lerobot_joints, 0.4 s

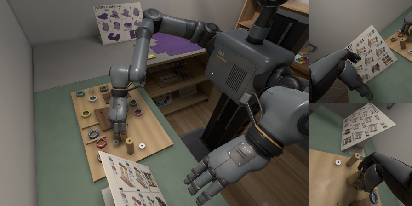R joints 91 54 -91 99 98 -37 1, 623 -22 105, 1 -1 -100, 50 86 0, 39, tips 17 19 124, 26 75 124, 6 75 125, -13 41 67. L joints 19 73 10 131 70 -96 41, 499 321 269, 0 0 -100, -100 0 0, 96, tips 17 13 122, 29 -106 123, 6 -107 125, -18 -107 121. Torso joints 574. Base. Camera 707 388 660, -34 -62 -71, -90 44 5
{"right_j1.pos": 91.0, "right_j2.pos": 54.4, "right_j3.pos": -91.0, "right_j4.pos": 98.5, "right_j5.pos": 98.0, "right_j6.pos": -37.5, "right_j7.pos": 0.7, "right_grip.pos": 41, "right_thumb_x.pos": 17.0, "right_thumb_y.pos": 19.2, "right_thumb_z.pos": 123.6, "right_index_x.pos": 26.1, "right_index_y.pos": 74.7, "right_index_z.pos": 124.5, "right_middle_x.pos": 5.6, "right_middle_y.pos": 74.8, "right_middle_z.pos": 124.7, "right_ring_x.pos": -13.1, "right_ring_y.pos": 40.7, "right_ring_z.pos": 66.7, "left_j1.pos": 19.2, "left_j2.pos": 72.7, "left_j3.pos": 10.3, "left_j4.pos": 131.3, "left_j5.pos": 69.7, "left_j6.pos": -95.8, "left_j7.pos": 41.2, "left_grip.pos": 100, "left_thumb_x.pos": 16.9, "left_thumb_y.pos": 12.7, "left_thumb_z.pos": 121.9, "left_index_x.pos": 29.1, "left_index_y.pos": -106.0, "left_index_z.pos": 123.5, "left_middle_x.pos": 5.6, "left_middle_y.pos": -106.9, "left_middle_z.pos": 124.6, "left_ring_x.pos": -18.0, "left_ring_y.pos": -107.0, "left_ring_z.pos": 121.0, "t1.pos": 574.0, "forward.pos": 0.0, "left.pos": 0.0, "turn_left.pos": 0.0}

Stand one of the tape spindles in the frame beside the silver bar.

{"right_j1.pos": 90.5, "right_j2.pos": 54.2, "right_j3.pos": -91.3, "right_j4.pos": 98.4, "right_j5.pos": 97.3, "right_j6.pos": -36.9, "right_j7.pos": 0.9, "right_grip.pos": 28, "right_thumb_x.pos": 17.0, "right_thumb_y.pos": 25.4, "right_thumb_z.pos": 123.7, "right_index_x.pos": 25.8, "right_index_y.pos": 68.2, "right_index_z.pos": 124.4, "right_middle_x.pos": 5.6, "right_middle_y.pos": 66.4, "right_middle_z.pos": 124.7, "right_ring_x.pos": -13.3, "right_ring_y.pos": 40.6, "right_ring_z.pos": 66.8, "left_j1.pos": 19.3, "left_j2.pos": 72.7, "left_j3.pos": 10.2, "left_j4.pos": 131.3, "left_j5.pos": 69.7, "left_j6.pos": -95.8, "left_j7.pos": 41.2, "left_grip.pos": 100, "left_thumb_x.pos": 16.9, "left_thumb_y.pos": 12.7, "left_thumb_z.pos": 121.9, "left_index_x.pos": 29.1, "left_index_y.pos": -106.0, "left_index_z.pos": 123.5, "left_middle_x.pos": 5.6, "left_middle_y.pos": -106.9, "left_middle_z.pos": 124.6, "left_ring_x.pos": -18.0, "left_ring_y.pos": -107.0, "left_ring_z.pos": 121.0, "t1.pos": 574.0, "forward.pos": -0.1, "left.pos": 0.0, "turn_left.pos": 0.0}
